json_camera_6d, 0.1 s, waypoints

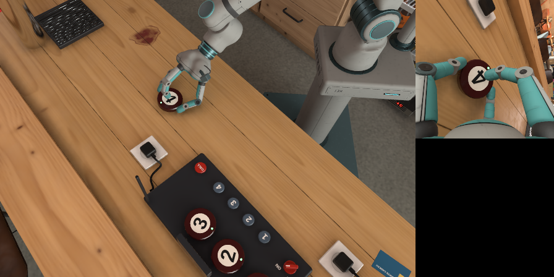R -128 -132 1082, -65 71 26, -75 -65 -11, 54, tips 0 -52 178, 8 5 164, -33 37 176. Camera 926, 0 -48 -88
{"arm": {"position": [-0.128, -0.132, 1.082], "rotation": [-0.093, 0.271, -0.958, -0.753, -0.649, -0.111], "gripper": 0.054, "thumb": [0.000, -0.052, 0.178], "index": [0.008, 0.005, 0.164], "middle": [-0.033, 0.037, 0.176]}}

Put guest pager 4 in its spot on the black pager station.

{"arm": {"position": [-0.128, -0.134, 1.077], "rotation": [-0.084, 0.273, -0.958, -0.754, -0.646, -0.118], "gripper": 0.020, "thumb": [0.000, -0.026, 0.171], "index": [0.019, 0.011, 0.171], "middle": [-0.020, 0.000, 0.167]}}
